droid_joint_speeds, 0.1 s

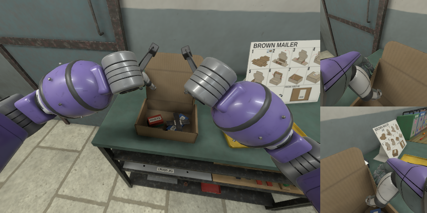R joints 80 22 -54 123 11 -116 124, 537 -46 185, 51 39 -77, 57 -82 -5, 43, tips 14 19 124, 21 81 124, 4 72 125, -12 71 121. L joints 86 42 -59 128 26 -103 131, 539 122 185, 50 -40 -77, -58 -81 5, 42, tips 15 -19 124, 21 -82 123, 4 -71 125, -12 -71 122. Torso joints 432. Base. Head 10 46. Camera 166 14 466, 69 12 -72, 17 -99 0

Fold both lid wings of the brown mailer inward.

[-0.07, 0.36, 0.17, 0.24, 0.34, 0.33, -0.23, 0.73, 0.000, 0.000, 0.000, -0.002, -0.016, -0.003, 0.000, 0.000, 0.000, 0.000, 0.000, 0.000, -0.10, 0.41, 0.15, 0.13, 0.21, 0.48, -0.28, 0.73, 0.000, 0.000, 0.000, 0.002, 0.019, 0.001, 0.000, 0.000, 0.000, 0.000, 0.000, 0.000, -0.001, 0.000, 0.000, 0.00, 0.00, 0.00]
